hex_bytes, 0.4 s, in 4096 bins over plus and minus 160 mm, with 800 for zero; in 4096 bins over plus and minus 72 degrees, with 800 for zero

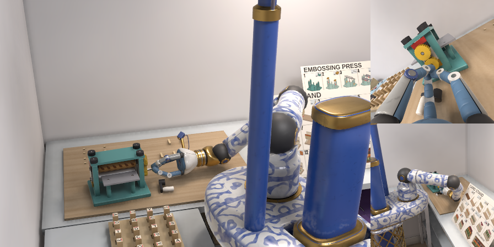R -113 859 1487, -93 -2 -37, -18 90 41, 0, tips 0 -1 146, -7 7 141, -12 -5 147. Base. Camera 935, 0 43 91, 100 1 0

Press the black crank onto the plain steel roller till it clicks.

83179879E7F27F97FEDE180070181F8B989B82971885E829800800800
